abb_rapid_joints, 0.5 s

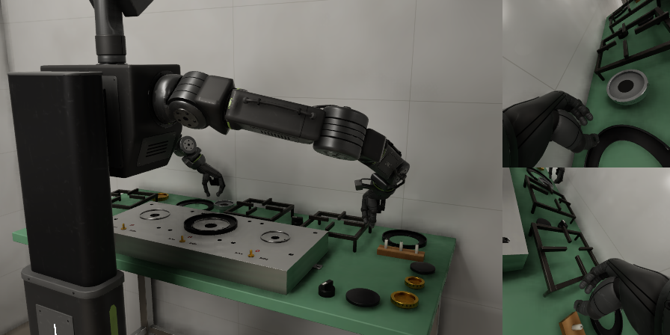R joints 41 77 -64 75 118 -41 -56, 483 -491 85, -1 -1 -100, 84 54 -1, 18, tips 13 24 104, 20 55 105, 5 55 105, -8 34 55, -18 33 50. L joints 74 27 -105 59 109 -29 -30, 631 119 50, 0 0 -100, -64 77 0, 22, tips 13 -22 105, 20 -56 105, 5 -57 105, -9 -34 55, -18 -33 50. Torso joints 781. Base. Camera -738 -784 521, 86 47 -22, 48 -88 -1
T_ROB_R: MoveAbsJ [41.5,77.3,-63.6,75.1,118.0,-40.8,-56.1], vmax, fine, tool0;
T_ROB_R: g_MoveTo 18.0;
T_ROB_R: Set_thumb [12.8,24.2,104.5];
T_ROB_R: Set_index [19.6,54.8,104.9];
T_ROB_R: Set_middle [5.5,54.8,104.8];
T_ROB_R: Set_ring [-8.4,33.6,55.4];
T_ROB_R: Set_little [-18.1,32.7,50.1];
T_ROB_L: MoveAbsJ [74.5,27.1,-105.3,59.3,108.7,-29.2,-30.1], vmax, fine, tool0;
T_ROB_L: g_MoveTo 21.7;
T_ROB_L: Set_thumb [12.7,-22.3,104.6];
T_ROB_L: Set_index [19.8,-56.4,105.3];
T_ROB_L: Set_middle [5.2,-56.7,105.3];
T_ROB_L: Set_ring [-8.8,-33.6,55.4];
T_ROB_L: Set_little [-17.8,-32.7,49.6];
Set_torso [781.0];
Set_base [0.0,0.0,0.0];

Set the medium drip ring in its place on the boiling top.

T_ROB_R: MoveAbsJ [43.4,75.1,-64.1,62.8,125.5,-45.4,-65.8], vmax, fine, tool0;
T_ROB_R: g_MoveTo 17.9;
T_ROB_R: Set_thumb [12.8,23.7,104.1];
T_ROB_R: Set_index [19.5,54.8,104.9];
T_ROB_R: Set_middle [5.5,54.9,104.8];
T_ROB_R: Set_ring [-8.4,33.6,55.6];
T_ROB_R: Set_little [-17.6,32.5,49.5];
T_ROB_L: MoveAbsJ [74.5,27.2,-105.4,59.4,108.5,-29.1,-30.0], vmax, fine, tool0;
T_ROB_L: g_MoveTo 21.5;
T_ROB_L: Set_thumb [12.8,-22.2,104.6];
T_ROB_L: Set_index [19.7,-56.1,105.6];
T_ROB_L: Set_middle [5.2,-56.9,105.4];
T_ROB_L: Set_ring [-8.9,-33.7,55.6];
T_ROB_L: Set_little [-17.5,-32.7,49.4];
